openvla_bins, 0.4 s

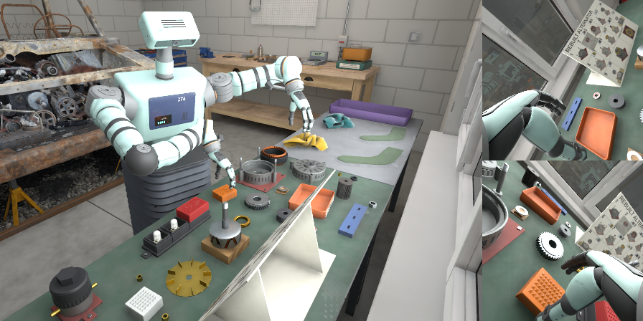R -61 75 1089, -2 90 43, 68 32 -65, 76, tips 13 -5 105, 18 83 105, 3 83 105. L 195 -119 1008, -2 90 43, -52 -38 77, 63, tips 13 -1 105, 20 -77 106, 6 -77 106. Base. Camera 606, 1 -90 -43

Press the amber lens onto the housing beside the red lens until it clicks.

128 131 130 128 128 128 240 128 128 128 128 128 128 128 128 128 128 128 128 128 128 128 199 128 128 128 128 128 128 128 128 128 128 128 128
